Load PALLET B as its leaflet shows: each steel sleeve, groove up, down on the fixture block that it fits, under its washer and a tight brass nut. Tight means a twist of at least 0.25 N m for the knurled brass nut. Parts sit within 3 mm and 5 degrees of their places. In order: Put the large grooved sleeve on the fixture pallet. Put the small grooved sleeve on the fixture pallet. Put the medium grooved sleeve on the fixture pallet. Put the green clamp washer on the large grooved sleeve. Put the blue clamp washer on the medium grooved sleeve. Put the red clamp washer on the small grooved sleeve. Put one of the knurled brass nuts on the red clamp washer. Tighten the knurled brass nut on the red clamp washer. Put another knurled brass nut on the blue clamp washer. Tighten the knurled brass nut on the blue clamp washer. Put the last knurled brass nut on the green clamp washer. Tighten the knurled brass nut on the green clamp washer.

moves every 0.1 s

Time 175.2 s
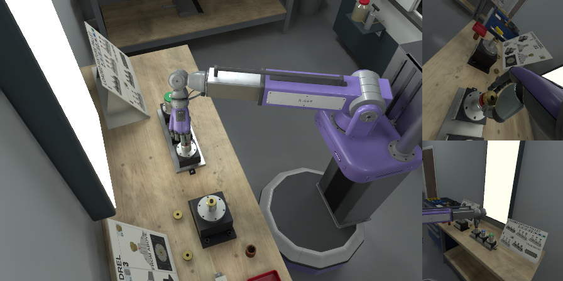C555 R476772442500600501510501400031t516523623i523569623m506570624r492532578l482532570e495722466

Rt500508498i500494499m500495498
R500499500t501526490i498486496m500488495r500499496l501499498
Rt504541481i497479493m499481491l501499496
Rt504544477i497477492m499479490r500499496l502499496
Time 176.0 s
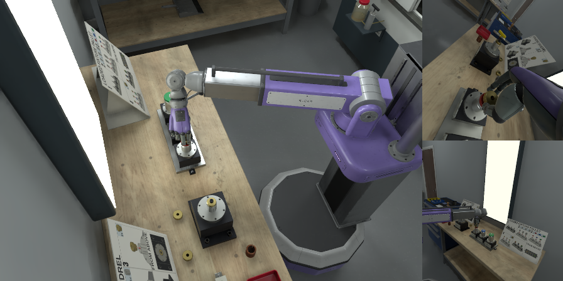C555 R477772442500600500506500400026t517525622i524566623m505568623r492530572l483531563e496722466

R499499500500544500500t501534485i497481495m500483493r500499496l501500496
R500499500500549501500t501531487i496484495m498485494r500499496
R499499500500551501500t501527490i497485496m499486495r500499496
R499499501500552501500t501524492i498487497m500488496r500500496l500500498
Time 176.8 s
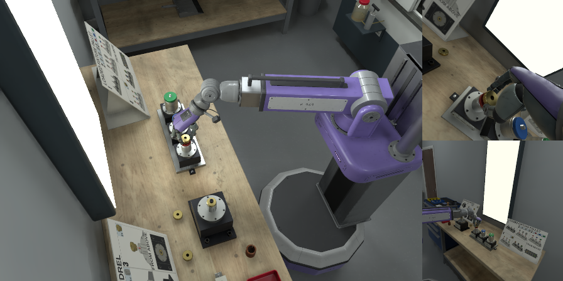C555 R476772441501600499406500467028t514525622i524566623m507569623r492529565l483531556e526722454

R500499502501538501500t504531487i497483495m499484493
R500499503501534500500t506532487m499483493
R500498504500531500500
R500498504500528500500t509533486m498482493
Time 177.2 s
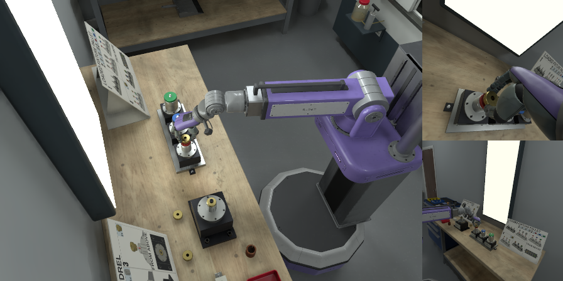C555 R476772441500600499401500513027t511525622i524565623m508569623r492529564l483531556e529722444

R501499504501526500500t510533486i497485496
R501499505501525499500t511532487i497486496
R501498505501524499500t512531487m498483493
R502498504500519499500t514530488i497487496
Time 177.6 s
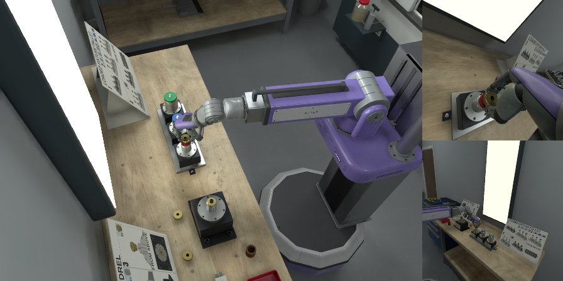C555 R475772441499600500410500544027t509525622i525565623m507568623r492529564l483531556e527722437

R502499503t514529489m499486495
Rt515528490
Rt516528490i496487497m498486495
Rt517527490
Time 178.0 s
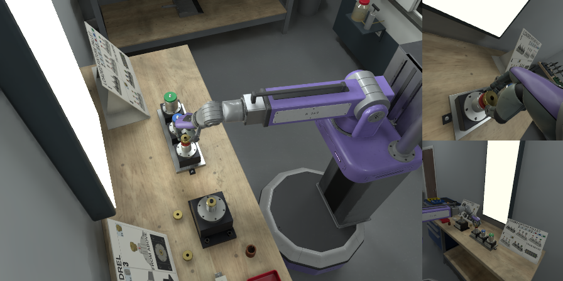C555 R475772441499600500414499551027t510525622i525565623m506569623r492529564l483531556e527722435

Rt513521493i497490497m499490496
R501499503500499499500t503507499i499496499m501497499r500500499
R501499503500497499500t498500500i500500499m501500500r500500501
R501499503500495499500t498500500m501501500r499500500
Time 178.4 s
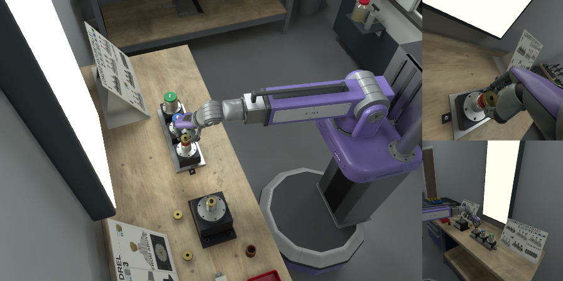C555 R475772442499600500413500549030t511523622i526566623m507569623r492529564l483531556e527722436

R502500502500495499500t499500499i500501500m500501500r500500499
R502500502500494500500t499500499m500502500r500500499
R501499501500494500500t499498499i500502500m500503500
R501492500t501495500i499506500m500506500r500500503l500499504
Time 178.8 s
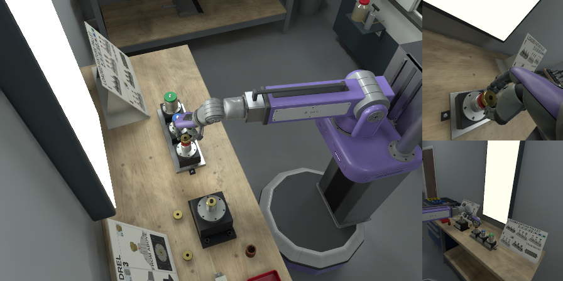C555 R476772442499600500409499541034t509521621i526569623m507572623r492529565l483531557e528722438

R501484498500500499500t503493500i499511500m500509500r499501507l500500504
R501480488500503500500t504495500i498509500m500507499r499501505l499500509
R502481475500505500500t504498500m499503500r499500503l500500505
R502489459500506500500r500501503l500501508
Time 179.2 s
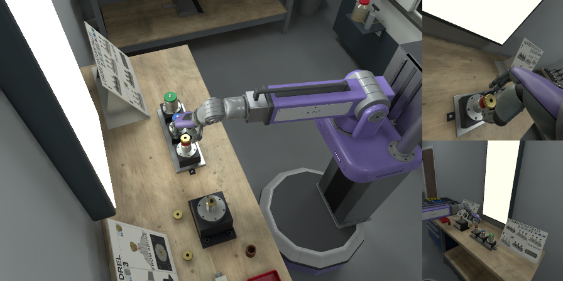C555 R476765436500600500411499545048t514516621i524579623m506579623r492529571l482531564e528717433

R502498449500506500500r500501503
R502507443500506500500r500501503l500502506
R503511444499506500500r500501503l500501502
R503513444499506499500r500501503l500501502
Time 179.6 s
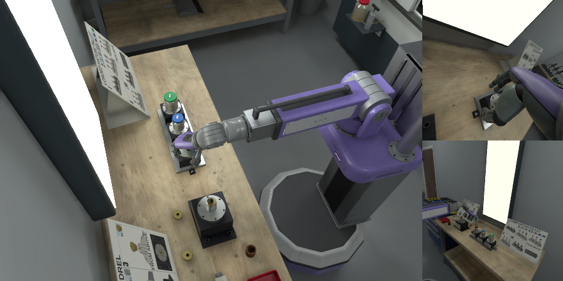C555 R477768414499600500415499552048t515516622i524579623m506579623r492531576l482532569e527718414

R503513445499506499500l500501502
R502514444500506500500
R503514444500507500500
R503513444499507500500
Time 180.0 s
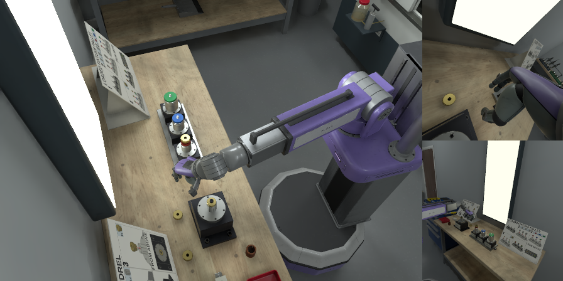C555 R478773392500600501420499560048t515516622i524579623m506579623r492532578l482533570e525722393

R503514445499506500500
R502514445499506500500
R502514444499506500500
R502514445499506499500
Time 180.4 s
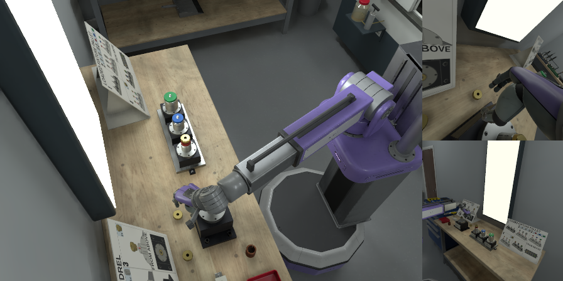C555 R479779369499600500426499567048t515516622i524579623m506579623r492532578l482533570e523727372

R503516446500506499500
R502518447500506500500
R502521449499506500500
R502527456499506500500
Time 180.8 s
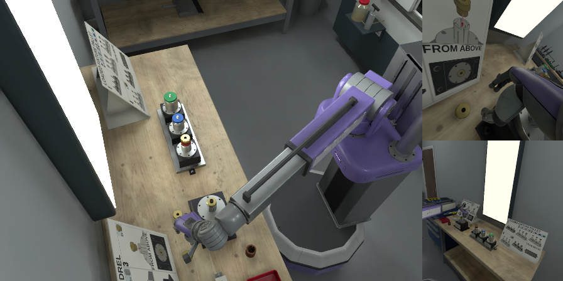C555 R480787349500600500431500573048t515516622i524579623m506579623r492532578l482533570e521734351

R502530465499505500500
R502527480499504500500
R501520492
R501511500500501500500
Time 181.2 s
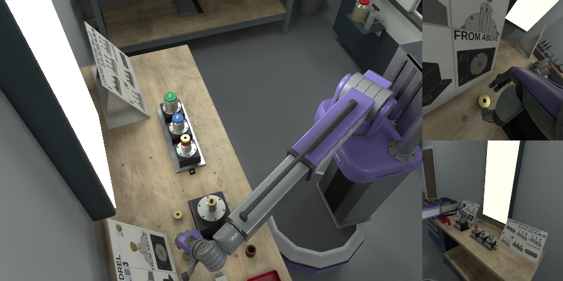C555 R481797341500600500435500576048t515516622i524579623m506579623r492532578l482533570e519743340

R501504501500501500500
hold
hold
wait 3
R500498502
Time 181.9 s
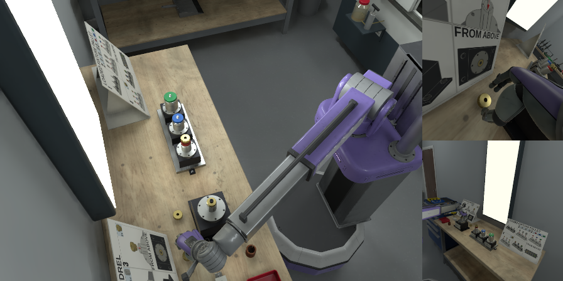C555 R481798341500600500436500577048t515516622i524579623m506579623r492532578l482533570e519744340

hold
hold
hold
R500503501
R500507501
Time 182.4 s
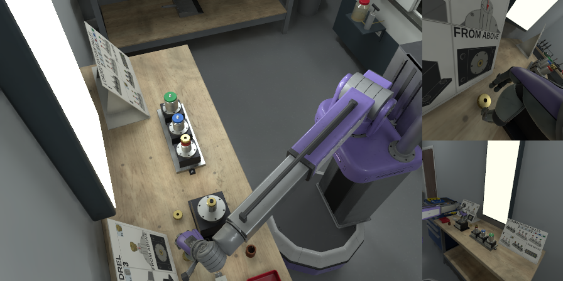C555 R481798341500600500436500576048t515516622i524579623m506579623r492532578l482533570e519744340

R500510501
R501510501t500501500i500498500m500498499
R501510501t500504500i500495500m500494499
R501509501t500508500i500492500m500491500
